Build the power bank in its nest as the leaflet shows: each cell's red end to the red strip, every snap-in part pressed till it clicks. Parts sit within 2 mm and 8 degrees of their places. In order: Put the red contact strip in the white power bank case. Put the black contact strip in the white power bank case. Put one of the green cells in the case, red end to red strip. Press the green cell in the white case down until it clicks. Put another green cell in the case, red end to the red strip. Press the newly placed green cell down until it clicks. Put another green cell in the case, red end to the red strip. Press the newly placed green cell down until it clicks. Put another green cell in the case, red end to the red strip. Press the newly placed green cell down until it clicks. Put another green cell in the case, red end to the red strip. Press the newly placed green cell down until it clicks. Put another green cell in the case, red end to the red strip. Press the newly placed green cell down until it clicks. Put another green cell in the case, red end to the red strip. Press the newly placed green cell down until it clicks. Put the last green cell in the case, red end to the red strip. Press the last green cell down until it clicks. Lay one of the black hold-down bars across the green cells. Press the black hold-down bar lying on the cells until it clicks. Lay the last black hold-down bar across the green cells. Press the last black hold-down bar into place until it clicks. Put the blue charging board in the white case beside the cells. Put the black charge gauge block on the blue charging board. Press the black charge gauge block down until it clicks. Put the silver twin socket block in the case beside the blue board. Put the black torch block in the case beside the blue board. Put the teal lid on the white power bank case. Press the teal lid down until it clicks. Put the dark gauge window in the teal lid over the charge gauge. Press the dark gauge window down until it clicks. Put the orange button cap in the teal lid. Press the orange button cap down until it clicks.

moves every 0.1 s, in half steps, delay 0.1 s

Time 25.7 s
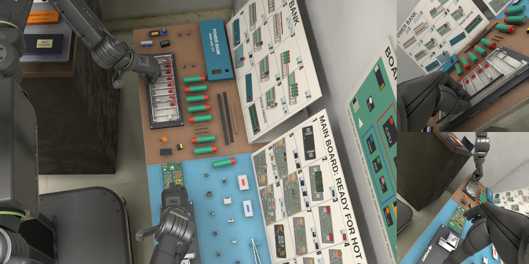C567 R488801322500600500493500600081t513490603i518589604m503590605r489590602l476588586e469730234 L470814424500600503403501478000t513468605i520457606m505456605r492465552l482466547e395738462

hold
Lt500498499m500501499
Lt500499500m500501500
Lt500501500i500499500m500499500
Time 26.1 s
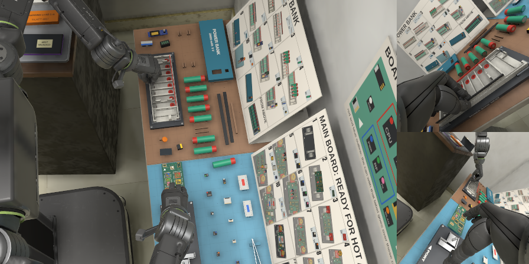C567 R488801322500600500493500600081t513490603i518589604m503590605r489590602l476588586e469730234 L470814424500600503403501478000t513468605i520457606m505456605r492465552l482466547e395739462

Lt500502500i500498501m500498500
Lt500502500i500497501m500497500
Lt500503500i500494501m500496500
Lt500504500i500491500m500495500r500500501l500500501
